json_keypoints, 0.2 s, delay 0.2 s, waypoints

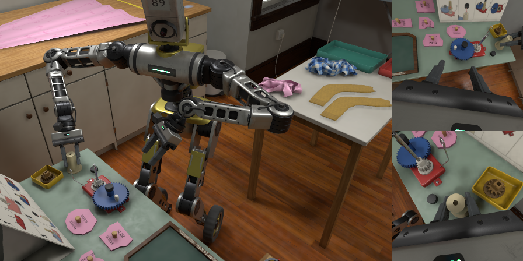R 428 -236 43, 53 43 -73, 64 -77 0, 35. L 415 101 179, 50 -46 -73, -68 -73 0, 60. Base. Camera 1176 589 931, -74 -31 -59, -39 92 0
{"right": {"points": [364.9, -287.9, 130.8, 410.7, -214.8, 43.0, 445.6, -257.1, 43.1]}, "left": {"points": [354.5, 157.2, 266.3, 387.9, 72.2, 178.9, 442.3, 130.8, 179.2]}, "base": [0.0, 0.0, 0.000]}

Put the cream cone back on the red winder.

{"right": {"points": [364.8, -287.7, 130.1, 413.7, -218.8, 41.9, 442.2, -253.6, 42.0]}, "left": {"points": [354.1, 158.8, 266.7, 387.3, 73.9, 179.1, 441.5, 132.7, 179.1]}}
